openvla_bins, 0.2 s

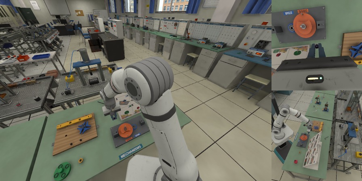R -157 200 664, 4 81 58, -91 28 -32, 11. Base. Camera 715, 0 -76 -65

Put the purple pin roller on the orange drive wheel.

129 128 127 128 128 128 1 128 128 128
